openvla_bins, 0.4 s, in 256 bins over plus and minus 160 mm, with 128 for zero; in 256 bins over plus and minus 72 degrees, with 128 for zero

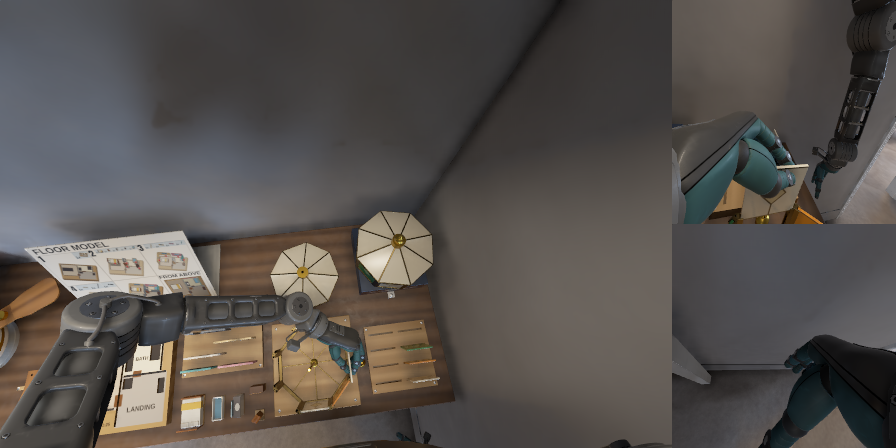R 258 724 912, -33 16 93, 84 51 21, 96, tips 15 -12 123, 21 106 124, 4 106 125, -13 107 122. L 37 371 707, 19 92 34, -98 17 7, 0, tips 16 -40 124, 22 -53 126, 5 -52 125, -12 -51 122. Base. Head -7 69. Camera 1740, 0 -36 -93

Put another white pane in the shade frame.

128 128 128 128 128 128 255 128 128 128 128 128 128 128 128 128 128 128 128 128 139 156 128 129 128 0 128 128 128 128 128 128 128 128 128 128 128 128 128 128 128 128 128
